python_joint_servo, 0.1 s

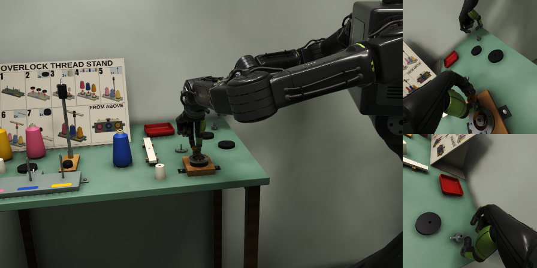R joints 33 62 -46 105 30 -61 59, 517 -358 852, 9 -2 -100, 96 -25 9, 17, tips 17 25 107, 18 70 108, 6 44 74, -10 40 66, -22 39 60. L joints 75 20 -92 80 82 -44 -7, 518 -36 859, -1 0 -100, -41 91 0, 17, tips 16 -31 125, 24 -62 125, 6 -64 126, -9 -40 61, -21 -40 55. Torso joints 429. Base. Camera 284 1137 1332, 17 -92 -34, -98 -18 -1
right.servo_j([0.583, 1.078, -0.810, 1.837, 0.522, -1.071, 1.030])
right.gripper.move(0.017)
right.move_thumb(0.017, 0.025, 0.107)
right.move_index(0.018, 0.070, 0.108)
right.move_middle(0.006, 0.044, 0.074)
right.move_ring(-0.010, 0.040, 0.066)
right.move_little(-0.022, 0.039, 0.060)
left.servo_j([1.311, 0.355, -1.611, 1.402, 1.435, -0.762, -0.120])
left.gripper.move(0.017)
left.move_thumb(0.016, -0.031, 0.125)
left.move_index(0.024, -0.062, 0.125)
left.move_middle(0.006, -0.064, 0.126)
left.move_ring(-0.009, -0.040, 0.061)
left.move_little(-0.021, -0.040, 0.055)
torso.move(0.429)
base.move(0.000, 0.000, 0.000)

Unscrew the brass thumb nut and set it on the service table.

right.gripper.move(0.018)
right.move_thumb(0.017, 0.024, 0.106)
right.move_index(0.018, 0.069, 0.107)
right.move_middle(0.006, 0.044, 0.073)
right.move_little(-0.021, 0.039, 0.059)
left.servo_j([1.322, 0.365, -1.653, 1.519, 1.074, -0.790, 0.473])
left.gripper.move(0.002)
left.move_thumb(0.017, -0.045, 0.120)
left.move_index(0.023, -0.057, 0.124)
left.move_middle(0.006, -0.056, 0.123)
left.move_ring(-0.010, -0.040, 0.059)
left.move_little(-0.021, -0.040, 0.054)
